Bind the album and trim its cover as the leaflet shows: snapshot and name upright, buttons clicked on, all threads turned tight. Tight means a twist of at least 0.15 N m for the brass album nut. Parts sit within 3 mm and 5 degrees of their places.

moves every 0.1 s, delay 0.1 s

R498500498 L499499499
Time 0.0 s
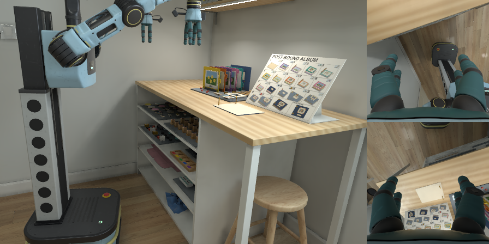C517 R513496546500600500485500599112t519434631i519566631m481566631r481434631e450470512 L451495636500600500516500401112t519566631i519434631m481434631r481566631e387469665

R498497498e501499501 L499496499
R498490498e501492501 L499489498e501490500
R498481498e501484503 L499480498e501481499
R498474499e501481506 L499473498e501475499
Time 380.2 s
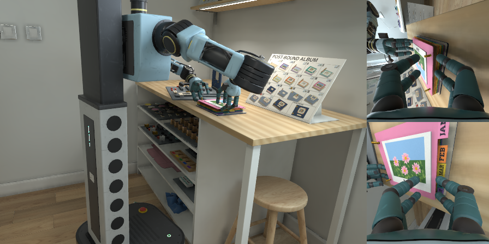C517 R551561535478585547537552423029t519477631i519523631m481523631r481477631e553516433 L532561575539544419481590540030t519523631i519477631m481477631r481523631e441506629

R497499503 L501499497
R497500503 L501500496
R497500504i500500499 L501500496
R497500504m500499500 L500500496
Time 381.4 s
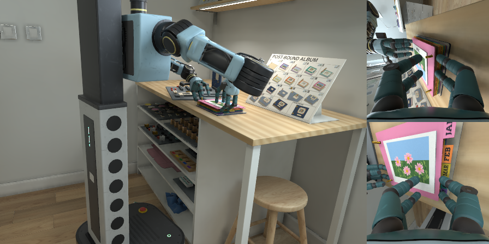C517 R551561537478586546537551422036t519477631i519529632m481530632r481477631e554518436 L533561574539545420480589541021t518522630i519485629m481485629r481522630e442505629

Ri500487498m500484497 Lt500497500i500498501m500498501r500495500
Ri500486498m500483497 Lt500498500i500495501m500496501r500497500
Ri500485498m500481496 Lt500499500i500495501m500495501r500498500
Ri500484498m500481496 L501500492i500496501m500495501r500498500
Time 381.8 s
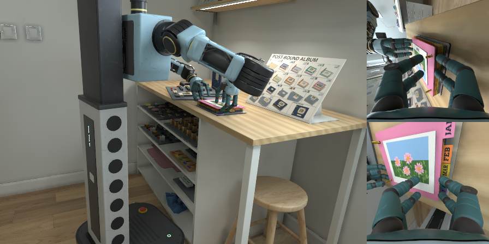C517 R551561537479586546537550422035t519477631i519528632m481529632r481477631e554518436 L533561574539545420480589541025t519523630i519482629m481483630r481523630e442505629

R496500505i500484497m500480495 Li500497501
R495499506i500484497m500480495 Lt500495500i500502500m500502500r500493500
R495499507i500483496m500479494 L502500491t500492499i500508498m500508498r500488498
Ri500482496m500478494 Lt500491498i500510497m500510497r500487497
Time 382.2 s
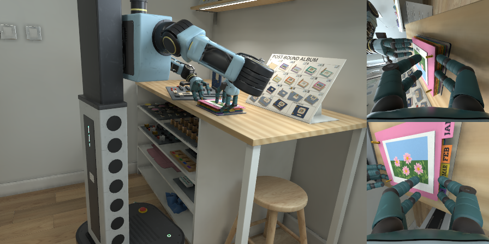C517 R551561537479586545537550422034t519477631i519527632m481528632r481477631e554518436 L533561574539546420480589541026t519523630i519481630m481481630r481523630e442505629

R494499507m500477493 L502500490498501499500t500493499i500505499m500505499r500490498
R494499507i500481496m500477493 Lt500496499i500499500m500499500r500494499
Ri500480496m500476493 Lt500497500i500497501m500497501
Ri500479495m500475492 Lt500498500i500494501m500494501r500497500
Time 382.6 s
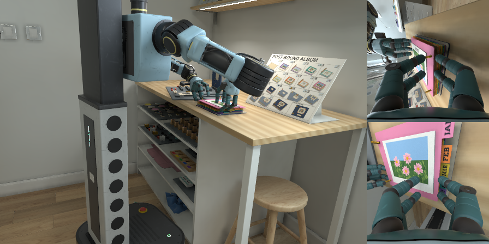C517 R551561537479587545537550422034t519477631i519527632m481527632r481477631e554518436 L533561574539546420480589542020t519522630i519486629m481486629r481522630e442505629

Lt500498501i500494502m500494502r500498501
Ri500479495m500474492 Lt500498501
Ri500479495m500476492 Lt500497500r500497500
Ri500481495m500478492 Lr500496500
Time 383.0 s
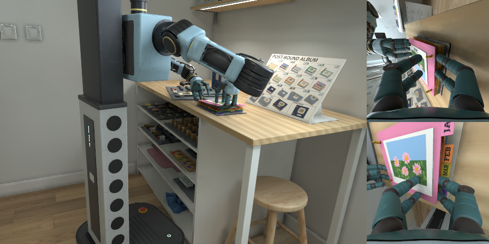C517 R550561537479587545537550422030t519477631i519523631m481523631r481477631e554519436 L533561574539546420480589542026t519524631i519481630m481481630r481523630e442505629

Lt500497500r500497500
Ri500482495 Lt500498500i500499500m500499500
Ri500483495
Ri500485495m500481493
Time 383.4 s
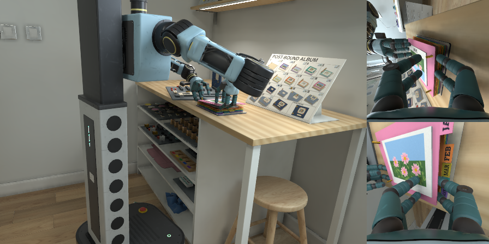C517 R550561538479586546537550422024t519477631i519517630m481517630r481477631e554519437 L533561574539546420480589541027t519523630i519480631m481480631r481523630e442505629

Ri500489496m500485494 Lr500497500
Ri500490496m500486495 Lt500497500i500501500m500501500
Ri500491497m500487496 Lr500496500
Ri500492497m500488496 Lt500496500i500504499m500504499r500494500
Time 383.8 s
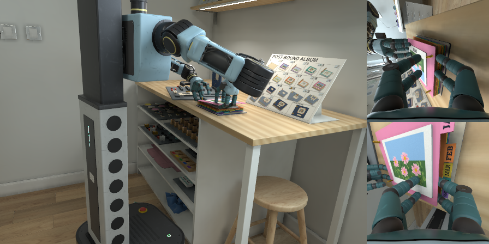C517 R550561538478586546537551422024t519477631i519517630m481518630r481477631e554519436 L533561574539546420480589541026t519523630i519480631m481480630r481523630e442505629

Ri500493498 Li500503499m500503499
Ri500493498m500489497 Lt500497500i500501500m500501500r500496500
Ri500494498m500489497 Lt500498500m500499500r500497500
Ri500494498m500489497 Lt500499500i500498500
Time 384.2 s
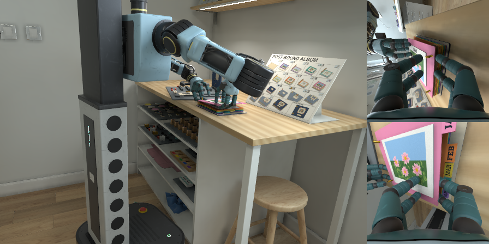C517 R550561538478586546537551422026t519477631i519519630m481520630r481477631e554519436 L533561574539545420480589541023t519522630i519482630m481482630r481522630e442505629

Ri500494498m500490497 L501500492i500498500m500498500r500498500
Ri500495499
Ri500495499m500490498 Lm500498501
Ri500495499m500490498
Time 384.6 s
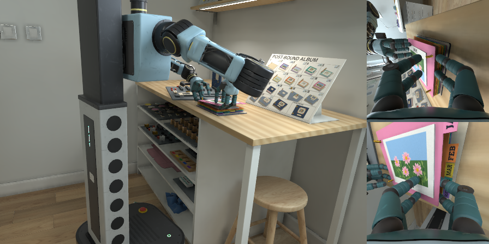C517 R550561538478586546537551422028t519477631i519521630m481521630r481477631e554519436 L533561574539545420481589541026t519523630i519481630m481481630r481522630e442505629

Ri500495499m500491498
Ri500496499
Rm500491498
hold
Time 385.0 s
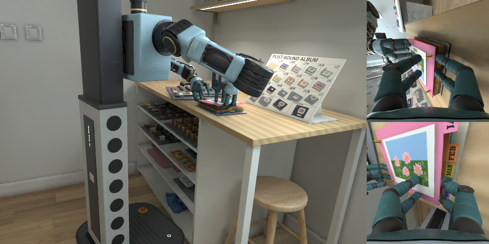C517 R550561538478586546537551422028t519477631i519521631m481521631r481477631e554519437 L533561574539545420481589541026t519523630i519481630m481479631r481522630e442505629

Ri500496499m500491498 Lr500498501
Ri500497500m500492499 Li500499501
hold
hold
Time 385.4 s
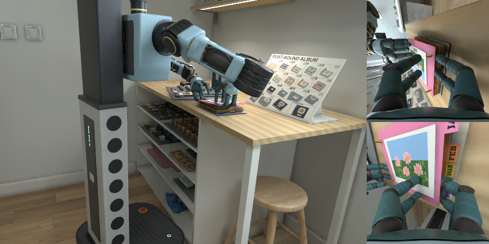C517 R550561538478586546537551422029t519477631i519522631m481522631r481477631e554519437 L533561573539545420481589541027t519523631i519480631m481479631r481522631e442505629

Lt500499500
Ri500497500m500492499
hold
hold
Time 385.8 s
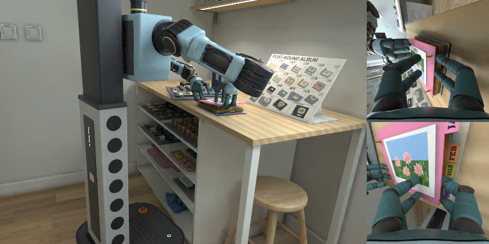C517 R550561538478586546537551422029t519477631i519522631m481522631r481477631e554519437 L533561573539545420481589541027t519523631i519479631m481479631r481522631e442505629

hold
hold
hold
Ri500497500m500492499
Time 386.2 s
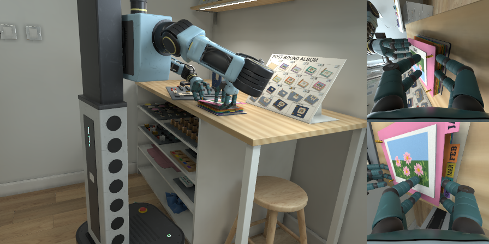C517 R550561538478586546537551422029t519477631i519522631m481522631r481477631e554519437 L533561573539545420481589541027t519523631i519479631m481479631r481522631e442505629

hold
Rm500493499
Ri500498500
hold
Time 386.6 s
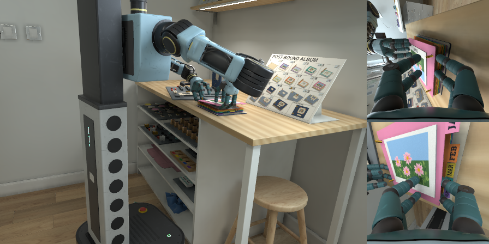C517 R550561538478586546537551422030t519477631i519523631m481523631r481477631e554519436 L533561573539545420481589541027t519523631i519479631m481479631r481522631e442505629

hold
hold
hold
hold
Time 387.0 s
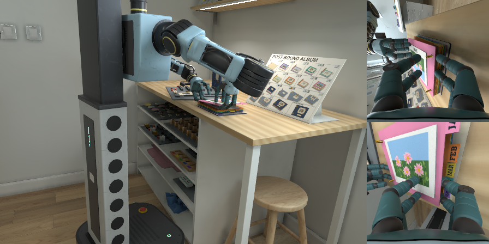C517 R550561538478586546537551422030t519477631i519523631m481523631r481477631e554519437 L533561573539545420481589541027t519523631i519479631m481479631r481522631e442505629

hold
hold
hold
hold
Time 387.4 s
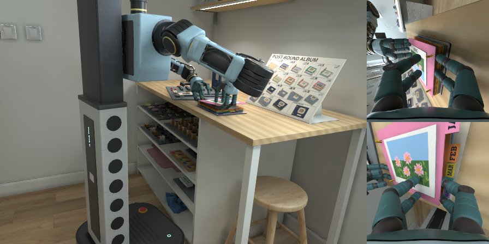C517 R550561538478586546537551422030t519477631i519523631m481523631r481477631e554519437 L533561573539545420481589541027t519523631i519479631m481479631r481522631e442505629

hold
hold
hold
Rm500494499
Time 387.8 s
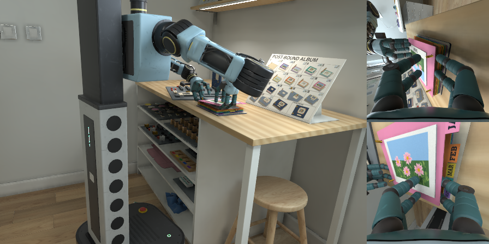C517 R550561538478586546537551422030t519477631i519523631m481523631r481477631e554519436 L533561573539545420481589541027t519523631i519479631m481479631r481522631e442505629

hold
Ri500498500
hold
Rm500494499
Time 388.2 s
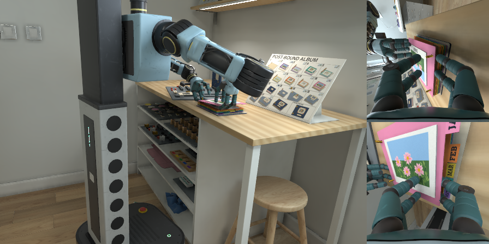C517 R550561538478586546537551422030t519477631i519523631m481523631r481477631e554519436 L533561573539545420481589541027t519523631i519479631m481479631r481522631e442505629

hold
hold
Ri500498500
hold
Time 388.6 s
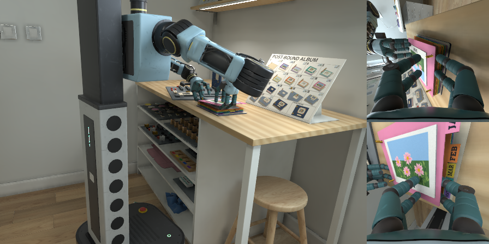C517 R550561538478586546537551422030t519477631i519523631m481523631r481477631e554519436 L533561573539545420481589541027t519523631i519479631m481479631r481522631e442505629

hold
Rm500493499
hold
hold
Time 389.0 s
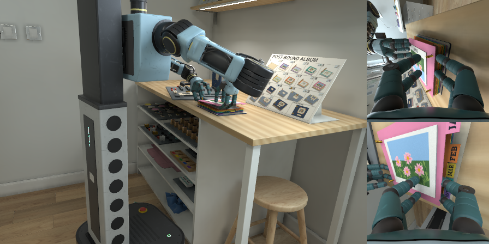C517 R550561538478586546537551422030t519477631i519523631m481523631r481477631e554519436 L533561573539545420481589541027t519523631i519479631m481479631r481522631e442505629

hold
hold
hold
hold
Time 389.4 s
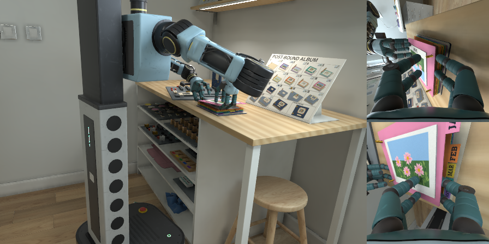C517 R550561538478586546537551422030t519477631i519523631m481523631r481477631e554519437 L533561573539545420481589541027t519523631i519479631m481479631r481522631e442505629

hold
hold
hold
hold
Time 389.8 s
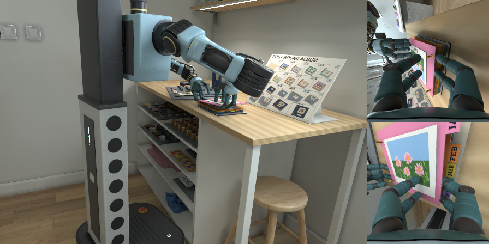C517 R550561538478586546537551422030t519477631i519523631m481523631r481477631e554519436 L533561573539545420481589541027t519523631i519479631m481479631r481522631e442505629

Rm500493500
hold
hold
hold
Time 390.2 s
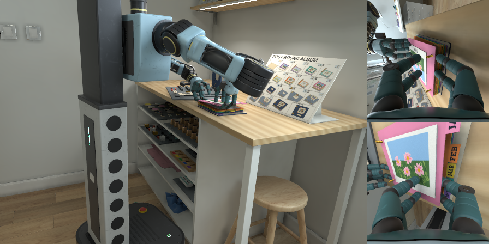C517 R550561538478586546537551422030t519477631i519523631m481523631r481477631e554519437 L533561573539545420481589541027t519523631i519479631m481479631r481522631e442505629

hold
Ri500497500
hold
hold
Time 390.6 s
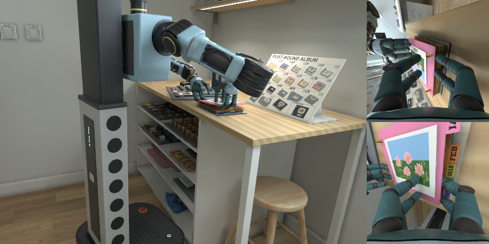C517 R550561538478586546537551423030t519477631i519523631m481523631r481477631e554519437 L533561573539545420481589541027t519523631i519479631m481479631r481522631e442505629

Rm500493499
hold
hold
hold
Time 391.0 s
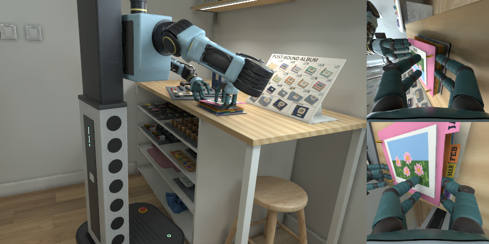C517 R550561538478586546537551422030t519477631i519523631m481523631r481477631e554519437 L533561573539545420481589541027t519523631i519479631m481479631r481522631e442505629

hold
hold
hold
hold
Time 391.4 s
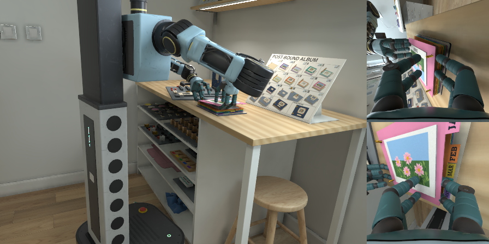C517 R550561538478586546537551422030t519477631i519523631m481523631r481477631e554519436 L533561573539545420481589541027t519523631i519479631m481479631r481522631e442505629

hold
hold
hold
hold
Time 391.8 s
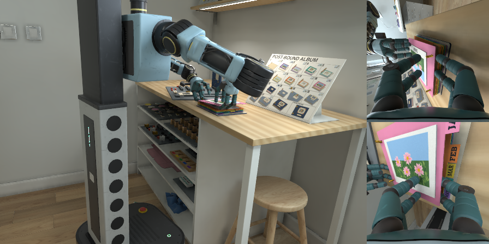C517 R550561538478586546537551422030t519477631i519523631m481523631r481477631e554519437 L533561573539545420481589541027t519523631i519479631m481479631r481522631e442505629

hold
R497500504499500500500
R497498504498500499500
R497495504496500498500
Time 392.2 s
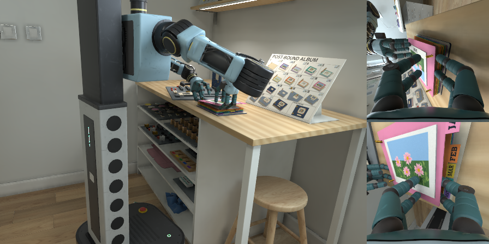C517 R550560538478587545537550422030t519477631i519523631m481523631r481477631e554519437 L533561573539545420481589541027t519523630i519479631m481479631r481522631e442505629

R497492505495500497500i500497500
R496490505494500497500
R496488505494500496500
R497489504494500496500i500494499m500490498
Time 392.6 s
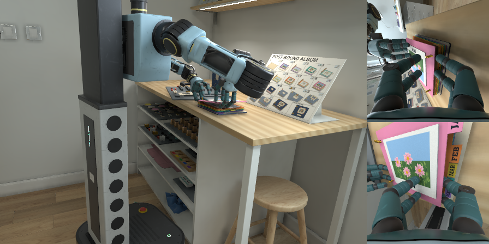C517 R550558539481590539539543419033t519477631i519526632m481526632r481477631e556521442 L533561573539545420481589541027t519523630i519479631m481479631r481522631e442505629

R497490504495500497500i500493499m500489497
R498493504496500498500i500492498
Rm500488497
R498498502i500492498
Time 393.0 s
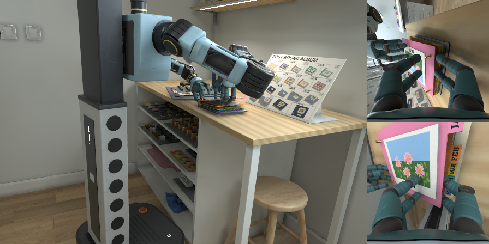C517 R549556539484593533540537416032t519477631i519525632m481525632r481477631e558521446 L533561573539545420481589540027t519523630i519479631m481479631r481522631e442505629

Ri500491498m500488496
Rm500488496
Ri500491498m500487496
hold
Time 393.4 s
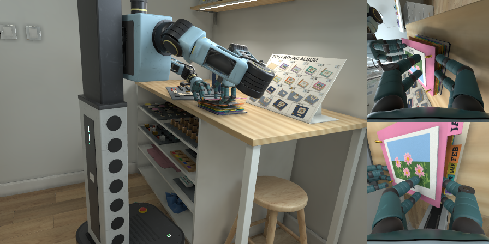C517 R549555539484593533540537416032t519477631i519525632m481524631r481477631e558521446 L533561573539545420481589540027t519523630i519479631m481479631r481522631e442505629

Ri500491498
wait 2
R498501502502500501500i500491498m500487497
R498502501503500501500 L499500496
R499504499504500502500i500490497 L499500497
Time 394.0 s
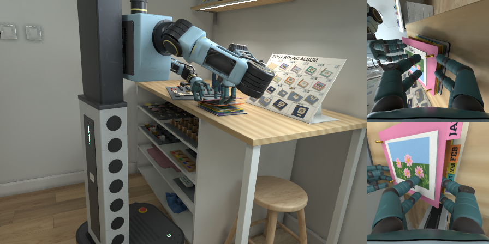C517 R550556539484593533540537416031t519477631i519524631m481524631r481477631e558521446 L533561573539545420481589540027t519523631i519479631m481479631r481522631e442505629

R500506497505500502500 L498500498
R501508496507500503500 L498501499
R501509495508500504500i500493498 L498501499
R501509495508500504500m500491497 L498500499
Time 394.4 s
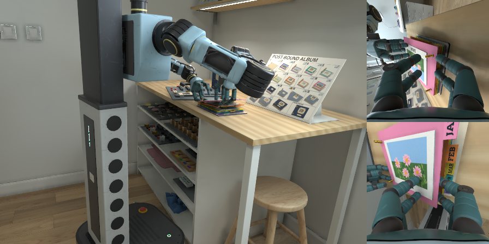C517 R550558537481590539539543418026t519477631i519519630m481519630r481477631e556520441 L533561573539545419481590540026t519522630i519479631m481479631r481521631e442506629

R502509495508500503500i500496499 L498500500
R502507495507500502500i500498500m500495498
R503506494505500502500i500500501m500497499
R503504493i500502501m500499500
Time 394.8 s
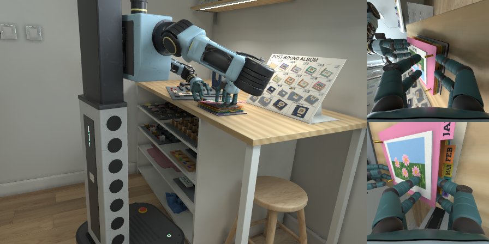C517 R551560536479587545537550422024t519477631i519517629m481516629r481476631e554518436 L533561573539544419481590540026t519522630i519479631m481479631r481521631e442506629

R503502492502500501500i500505501m500501500 Lt500501501i500497500m500497500r500503500
R503501492i500505501m500503501
R502502492i500505501m500505502 Li500498500m500498500r500502500
R502502493m500506502
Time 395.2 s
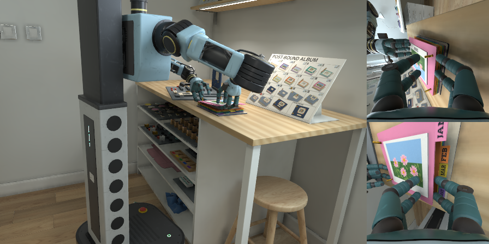C517 R552561534478585547537552423028t519477631i519521631m481517630r481477631e553515433 L533561573539544419481590540029t519523631i519477631m481477631r481523631e442506629

R502502493m500505501
R502501493
R502500493
R502500495
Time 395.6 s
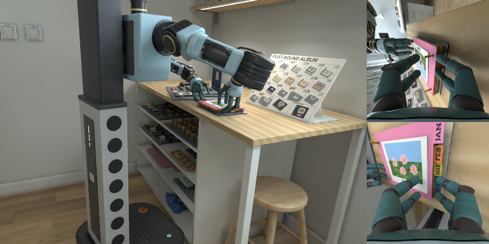C517 R553562532478585547537552423030t519477631i519523631m481523631r481477631e552513430 L533561573539544419481590540030t519523631i519477631m481477631r481523631e442506629

hold
hold
R499499499
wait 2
R499498500 L499498500
